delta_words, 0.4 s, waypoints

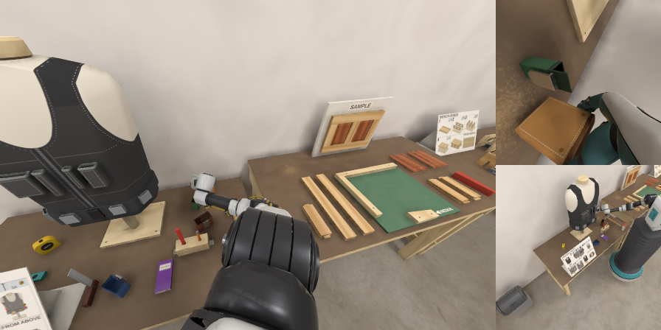R -238 682 657, 23 65 72, -97 21 12, 92, tips 16 -6 125, 24 102 125, 6 99 125, -10 40 59, -21 40 54. Base. Head -75 39. Camera 802, 0 63 77, 100 -1 0

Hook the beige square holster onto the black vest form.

R up 4 close 15t500529502i499484503m500483499r500500498l500501498 B499500499
